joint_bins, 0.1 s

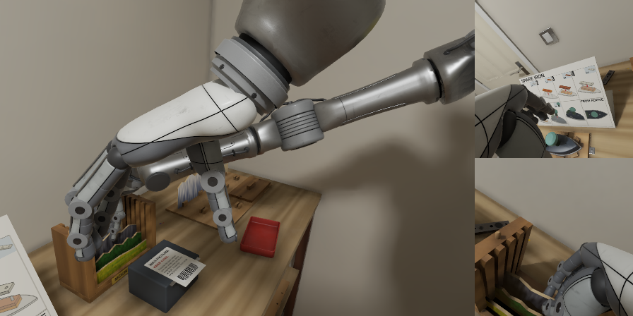R joints 51 33 -47 42 45 -50 56, 824 -396 95, -4 23 -97, 84 -51 -16, 0, tips 17 43 134, 24 60 132, 6 58 130, -11 66 131. L joints 108 35 -102 86 -105 59 -97, 675 -17 370, 0 0 -100, -100 0 0, 104, tips 9 10 133, 25 -112 135, 6 -113 135, -11 -113 131. Torso joints 896. Base. Camera 662 222 534, -20 -92 -35, -98 18 9

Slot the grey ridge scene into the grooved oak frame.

128 127 128 126 128 129 127 0 128 128 128 128 128 128 128 128 128 128 128 128 128 128 128 128 128 128 128 255 128 128 128 128 128 128 128 128 128 128 128 128 128 128 128 128
